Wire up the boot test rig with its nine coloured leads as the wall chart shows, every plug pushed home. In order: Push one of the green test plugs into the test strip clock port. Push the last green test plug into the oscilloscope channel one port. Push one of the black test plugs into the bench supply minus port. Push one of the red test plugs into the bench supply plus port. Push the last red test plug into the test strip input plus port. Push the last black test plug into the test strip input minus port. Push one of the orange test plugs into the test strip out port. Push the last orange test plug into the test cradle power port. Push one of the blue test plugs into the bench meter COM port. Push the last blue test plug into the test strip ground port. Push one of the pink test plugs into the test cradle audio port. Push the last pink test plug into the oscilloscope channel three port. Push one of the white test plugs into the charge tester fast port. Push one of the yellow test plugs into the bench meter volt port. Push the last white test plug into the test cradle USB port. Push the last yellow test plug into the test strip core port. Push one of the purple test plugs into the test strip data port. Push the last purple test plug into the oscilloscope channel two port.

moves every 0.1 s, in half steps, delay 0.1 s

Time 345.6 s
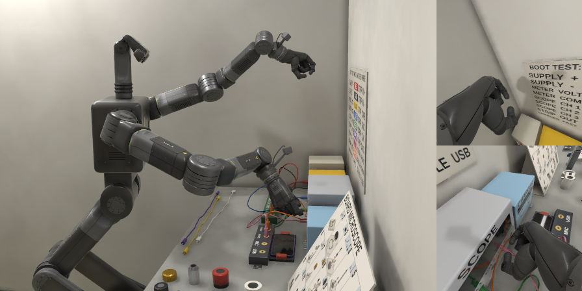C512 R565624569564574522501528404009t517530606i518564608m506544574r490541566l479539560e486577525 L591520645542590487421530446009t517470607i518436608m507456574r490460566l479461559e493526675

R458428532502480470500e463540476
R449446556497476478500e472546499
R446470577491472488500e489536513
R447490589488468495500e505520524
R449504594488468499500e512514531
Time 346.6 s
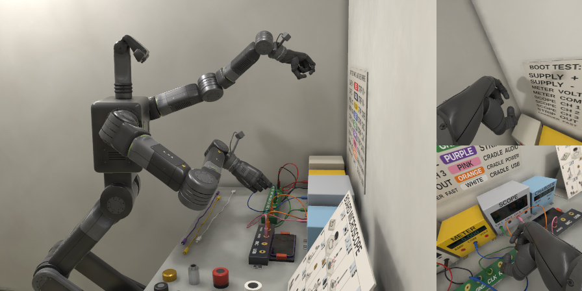C512 R540614608557568547553513416014t517527606i518567608m506544574r490541566l479539560e482590531 L591520645542590487421530446009t517470607i518436608m507456574r490460566l479461559e494526675

R449508594488468501500e521506555
R451508592488470501500e519504557
R449510594486468503500e519504563
R449510594486468503500e517502565
R449508592488468503500e515500567
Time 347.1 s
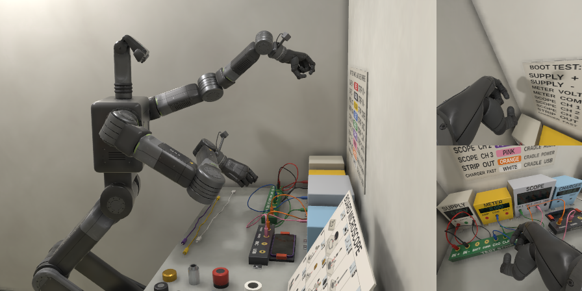C512 R526617633540575552575506434014t517527606i518567608m506544574r490541566l479539560e488592546 L590520646542590487421530446009t517470607i518436608m507456574r490460566l479461559e493526675

R449508594488468503500e513498569
R449510594488468503500e510498573
R449510594488468501500e508496575
R451510594488470501500e504494574
R453516592486472503500e500492576
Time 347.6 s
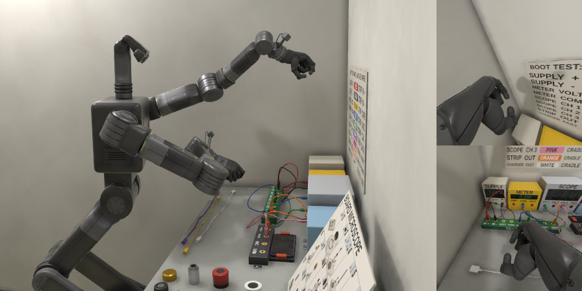C512 R512621659523582552591501458014t517527606i518567608m506544574r490541566l479539560e491591565 L591520646542590487421530446009t517470607i518436608m507456574r490460566l479461559e493526675

R458528584486474503500e494496574
R475546561486482503500e489504556
R492556538488492503500
R501552516490500503500e477524523
R506540502494504502500e476532509
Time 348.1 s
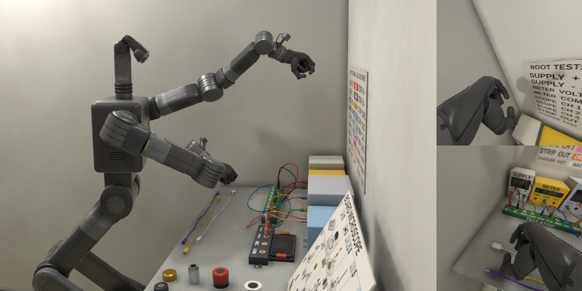C512 R505632676512589544596500474014t517527606i518567608m506544574r490541566l479539560e489591583 L590520646542590487421530446009t517470607i518436608m507456574r490460566l479461559e493526675

R504522496e484524501
hold
R500498498
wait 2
R498498498
hold
R498498496
